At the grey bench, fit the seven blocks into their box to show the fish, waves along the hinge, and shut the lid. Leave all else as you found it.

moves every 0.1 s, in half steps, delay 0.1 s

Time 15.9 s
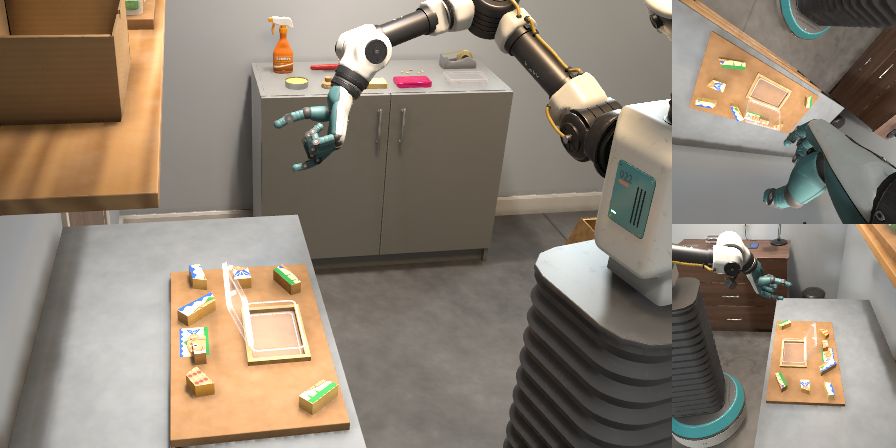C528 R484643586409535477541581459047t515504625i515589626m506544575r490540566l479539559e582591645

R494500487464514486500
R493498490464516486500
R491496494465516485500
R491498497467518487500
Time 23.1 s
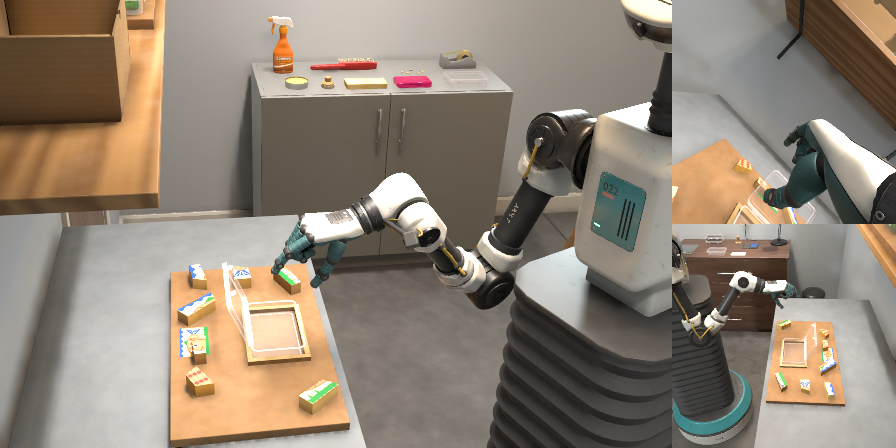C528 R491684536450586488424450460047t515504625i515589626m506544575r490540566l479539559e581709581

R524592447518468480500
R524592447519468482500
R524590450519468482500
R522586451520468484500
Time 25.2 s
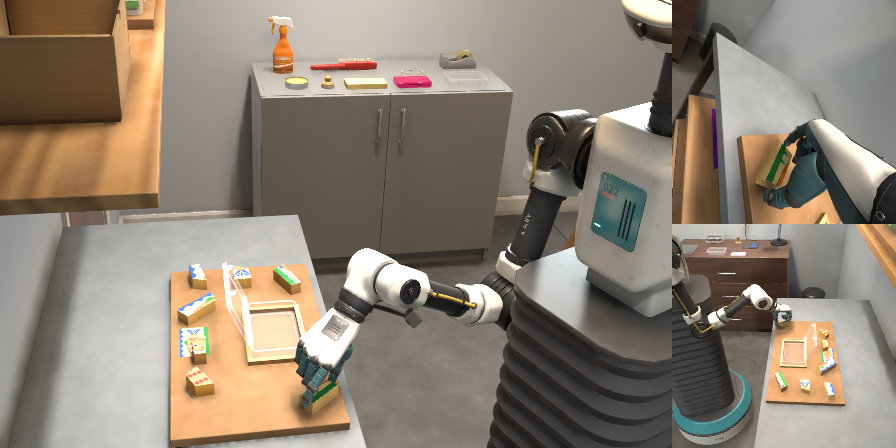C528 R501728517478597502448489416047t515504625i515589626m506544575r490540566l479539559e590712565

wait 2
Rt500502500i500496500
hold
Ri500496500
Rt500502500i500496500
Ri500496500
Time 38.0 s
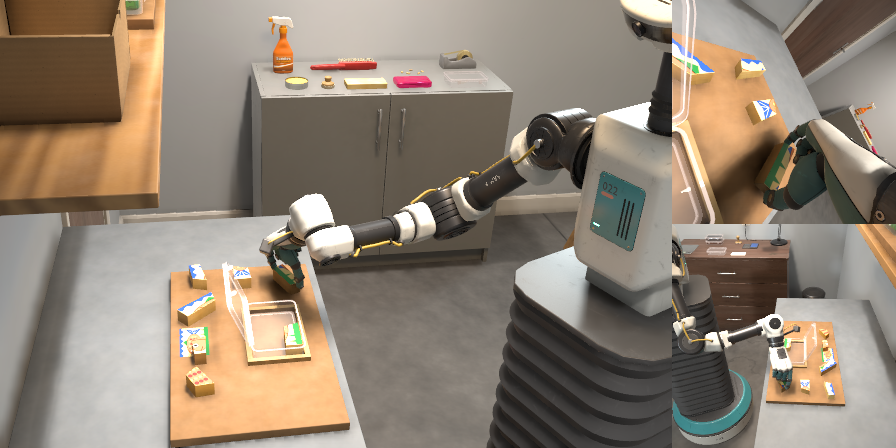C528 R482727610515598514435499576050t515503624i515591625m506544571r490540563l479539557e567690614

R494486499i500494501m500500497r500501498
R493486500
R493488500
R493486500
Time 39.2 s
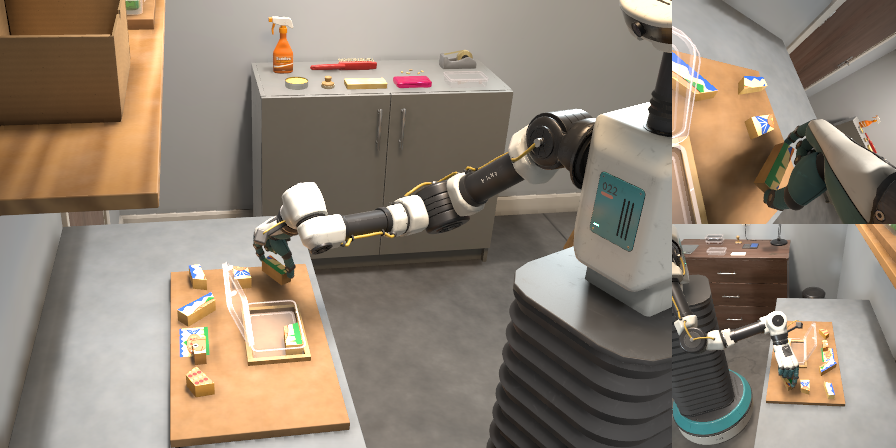C528 R476722611513598515426499567049t515503624i515591626m506544567r490541560l478540555e564687616

R486486500500458500500
R486486500500458500500
R484488501498458501500
R483488500498458501500
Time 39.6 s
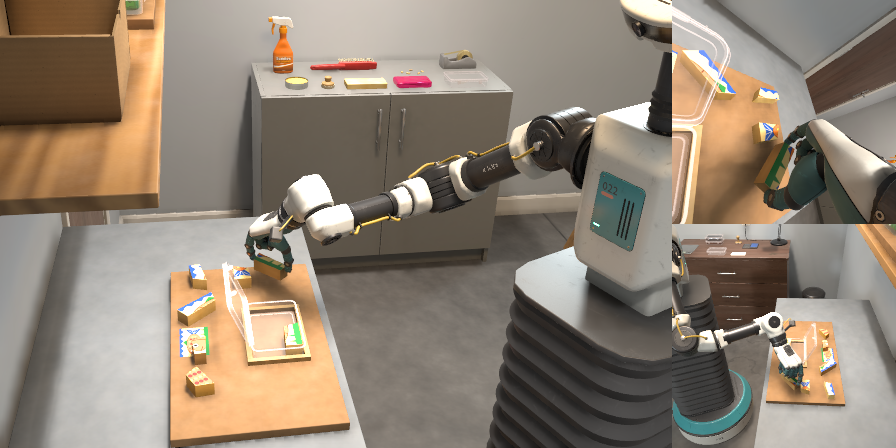C528 R473721611508598519410499544049t515503624i515591626m506544567r490541560l478540555e565679626

R481486501500458500500
R480486499500458500500
R480486499500458500500
R478486500500458500500
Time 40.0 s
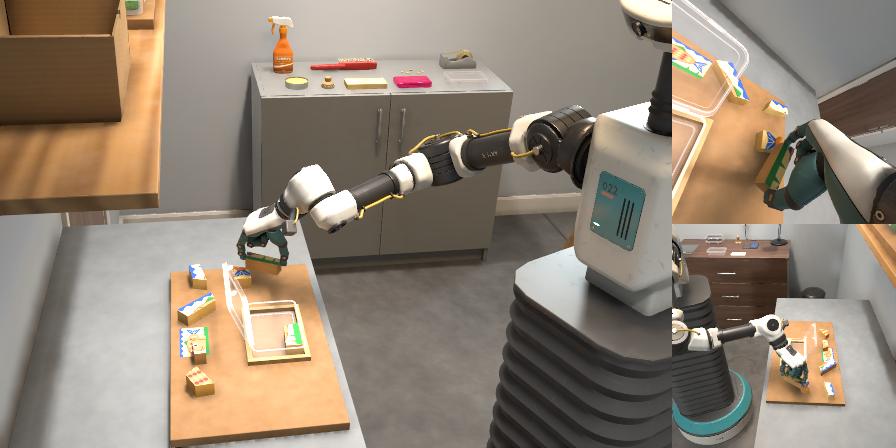C528 R469719612503598520402499518049t515503624i515591626m506544567r490541560l478540555e565667634

R477486499498458501500
R476484500498458501500
R474484498500458500500
R474482498500458500500
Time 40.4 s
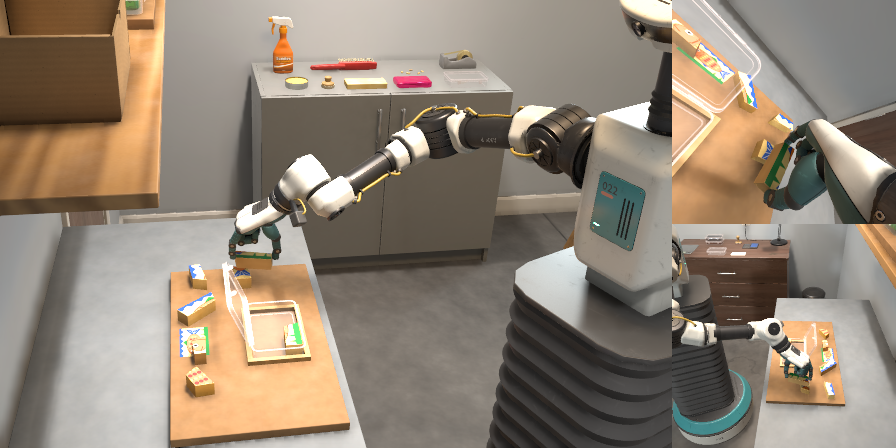C528 R464717612497598520401499490049t515503624i515591626m506544567r490541560l478540555e562653639

R475482495498458501500
R474480494500460500500
R475480488500460500500
R481480479500458500500
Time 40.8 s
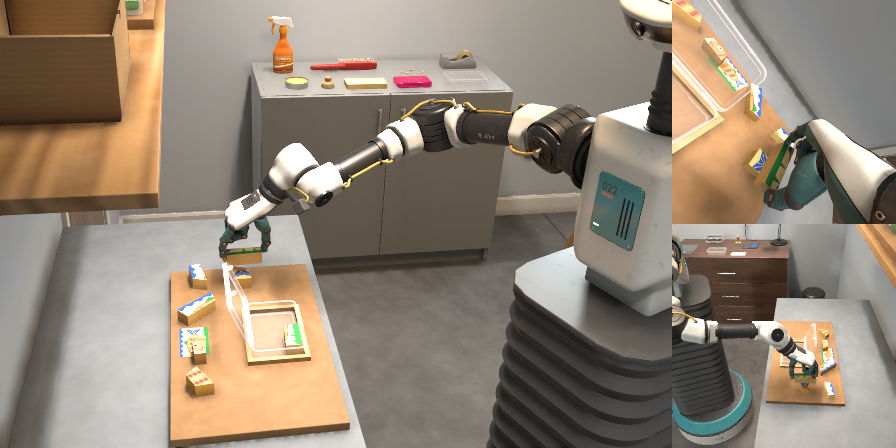C528 R459714612492598518407499463049t515503624i515591626m506544567r490541560l478540555e560652638

R487478475501456502500
R497480468501456502500
R507482464501458502500t499506500i501493500m500500499r500501499l500500499
R518486463500458500500
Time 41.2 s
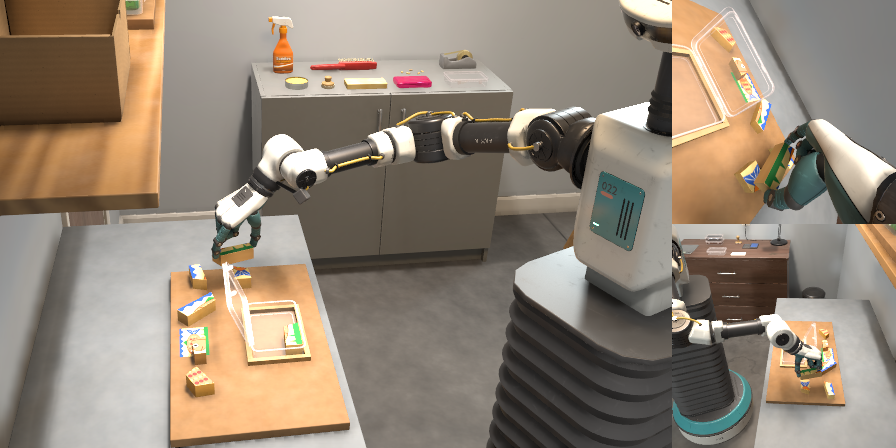C528 R455711607487598515421499439049t515503624i515591626m506544567r490541560l478540555e558657634

R527486462500458500500
R533490463500458500500
R536494463500458500500
R538496464500458500500
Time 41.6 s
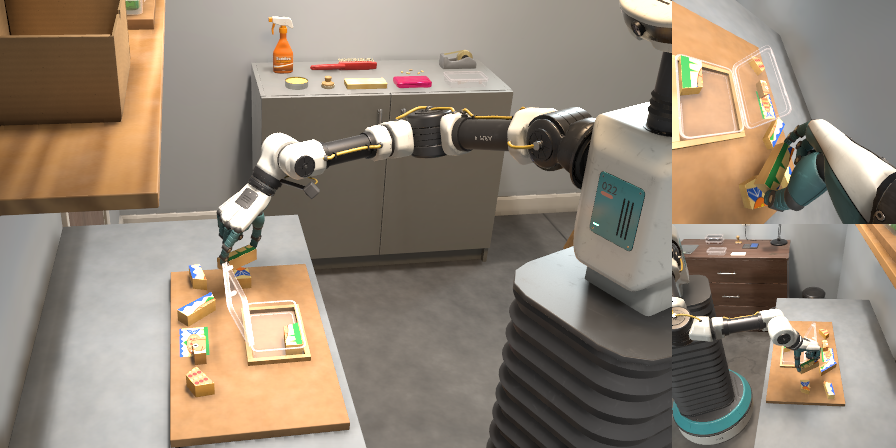C528 R459709600483598511441499419049t514503624i516591625m506544566r490542559l478540554e557653635

R540496463500458500500
R544498462500458500500
R545500459500458500500
R548502460500458500500
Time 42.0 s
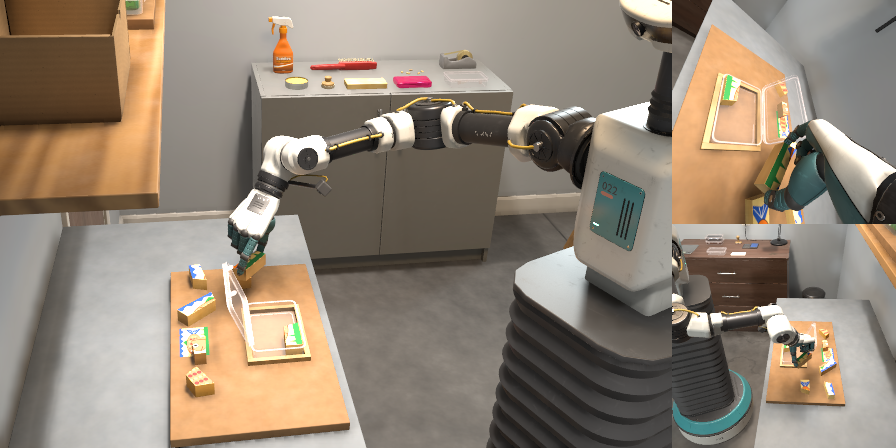C528 R466709593481598506466499406049t514503624i516591625m506544566r490542559l478540554e557649637

R549504459500458500500t502507501
R551508458500458500500
R553512457499458498500
R553518454501458497500
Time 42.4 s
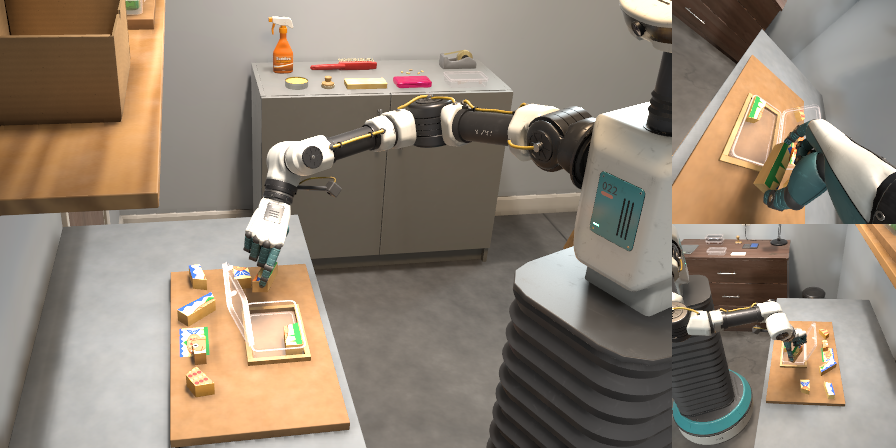C528 R475711585479598501493499400049t515503624i516591625m506544566r490542559l478540554e557649637

R547522456502460499500
R536526461500462500500
R521524474500470500500
R510514486500482500500
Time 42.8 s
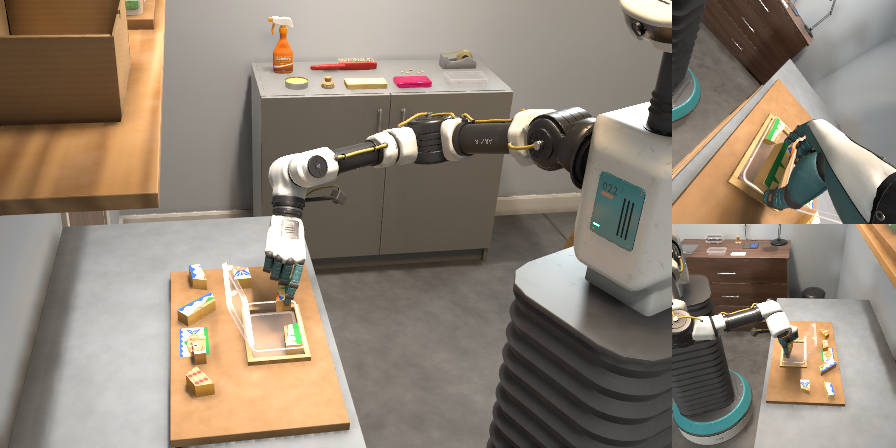C528 R483715576480598495520499402049t516503625i516591625m506544566r490542559l478540554e557659633

R504504492500492500500
R502498499
Rt499507500
hold
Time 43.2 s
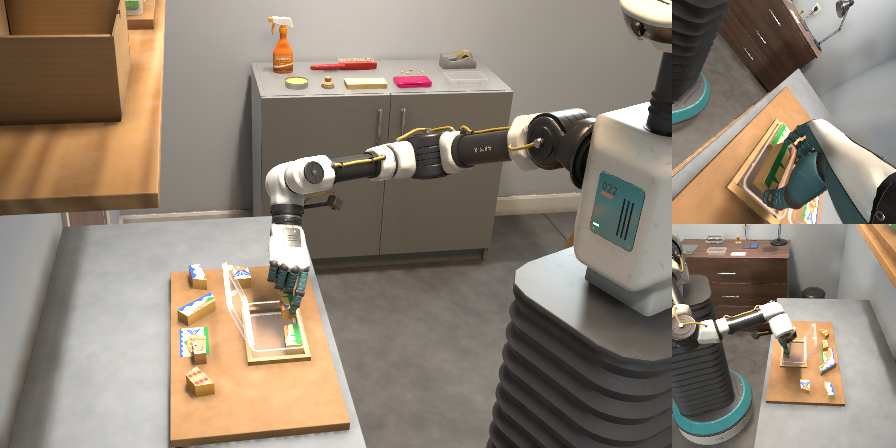C528 R484718574481598493529499404049t516503625i516591625m506544566r490542559l478540554e557665630

R502498499
R501504497501498502500
R501508497
R502510496501498502500
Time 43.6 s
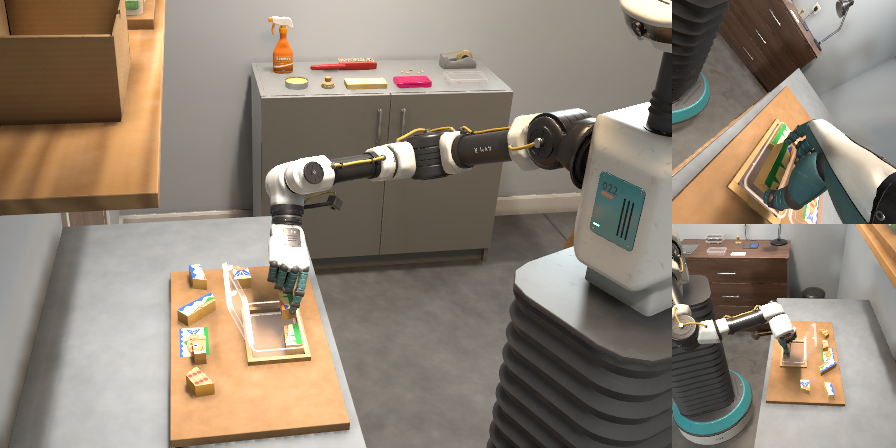C528 R484718575481598493529499404049t515503624i516591625m506544566r490542559l478540554e557665630

R504512499
R506514501
R507514500501500497500
R507510500
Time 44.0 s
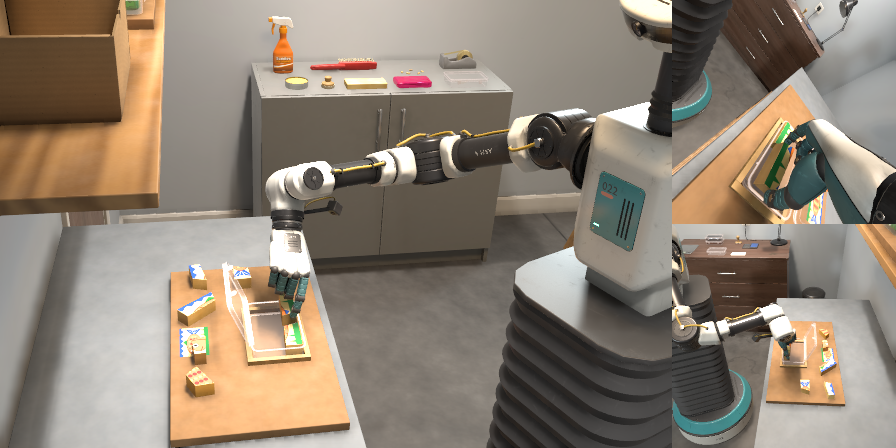C528 R485721574480598494530500405049t515503624i516591625m506544566r490542559l478540554e558667629

R506506498501500497500t501503500i500497500
R503502501t501500500i500499500
Rt500498500i500502500
Rt499496500i500504500
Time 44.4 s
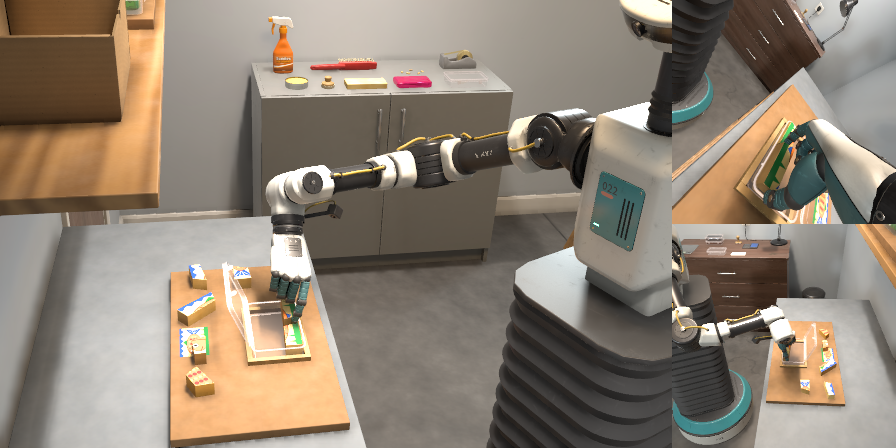C528 R485723575482598494530499405050t516502624i515591625m506544566r490542559l478540554e558669628

Rt499496500i500505500
Rm500500502r500500502l500500502
Ri500501500m500500505r500498503l500500503
Rm500500506r500498504l500500503
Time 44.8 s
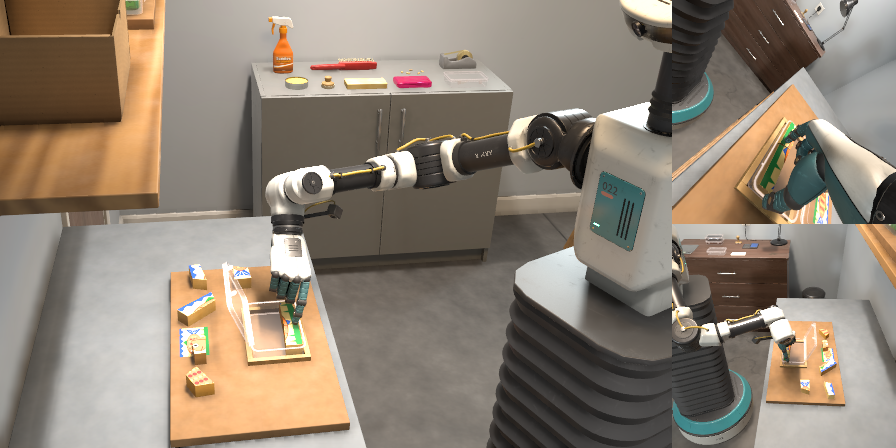C528 R485723575482598494530500405057t515498624i515597625m506544567r490542560l478540554e558669628

Rm500500505r500498503
Rm500500503r500500502l500500502
Rr500500502
Rm500500501r500500502
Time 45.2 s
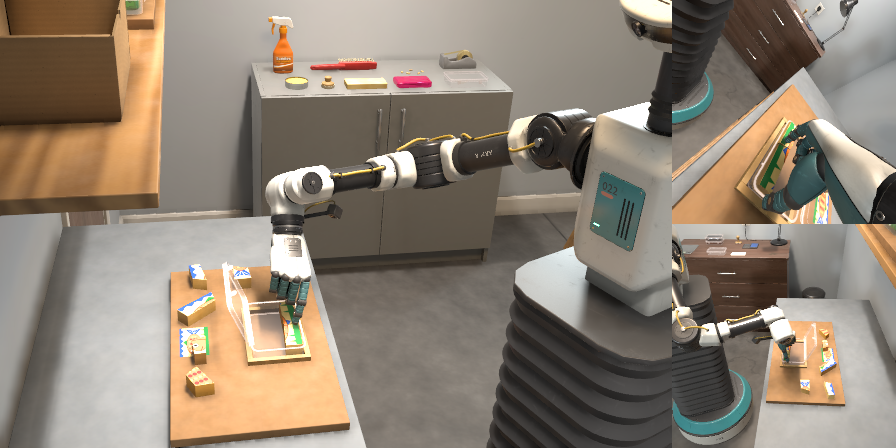C528 R485723575482598494530500405057t515498624i515596625m506544574r490540564l478540558e558669628

Rl501500501
R502494499l501499501
R499482498
R494464499500502500500t501498500i500501500
R484442501501510497500
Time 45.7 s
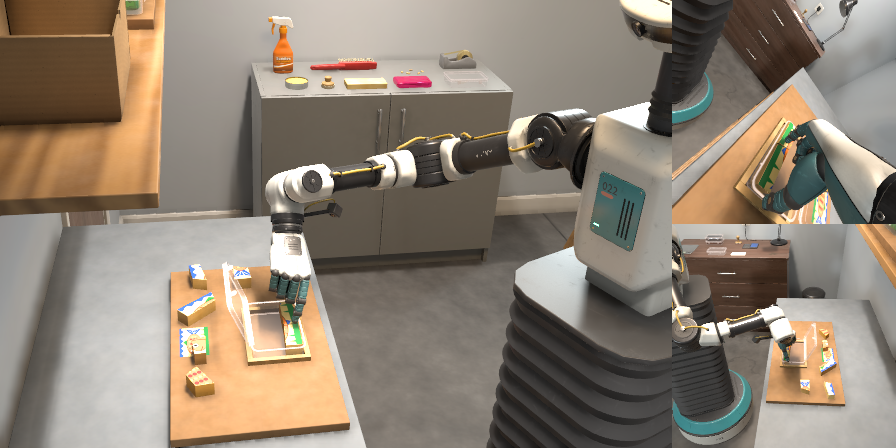C528 R485722575482598494530500404057t515497624i515596625m506544574r490540566l479539559e558669628

R472428502502520496500t500499500
R458422502501530494500
R446424503501536494500
R437432504501540494500
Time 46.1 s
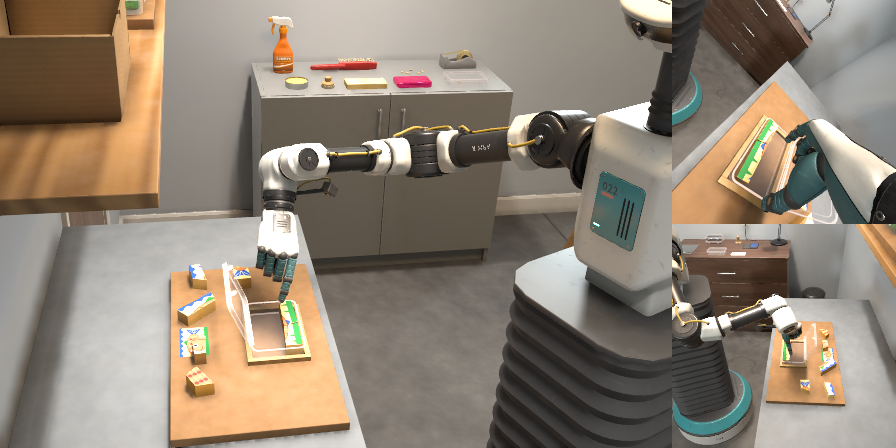C528 R479709576484599497516500401060t515496624i515597625m506544574r490540566l479539559e554664628

R433440505501540494500
R429450505499540496500
R424458506499540496500
R422470507499538496500
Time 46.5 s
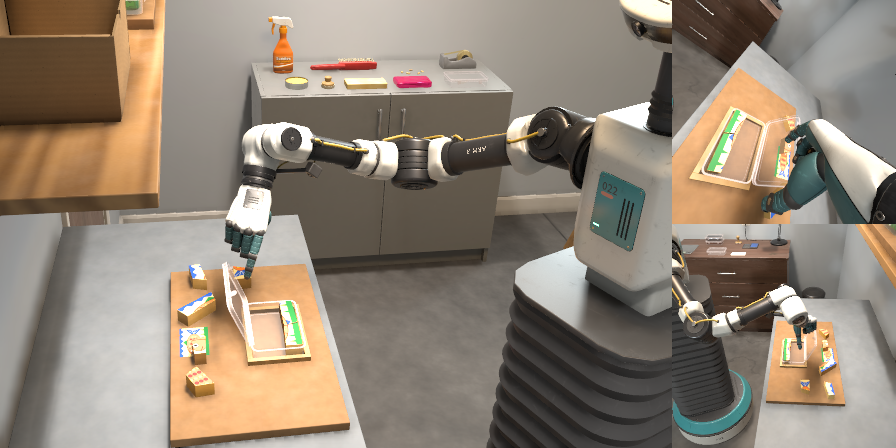C528 R465698577488599500489499401060t515496624i515597625m506544574r490540566l479539559e548666620

R422482507499538496500
R425500508499540496500
R431518506499540496500
R443536505499540496500
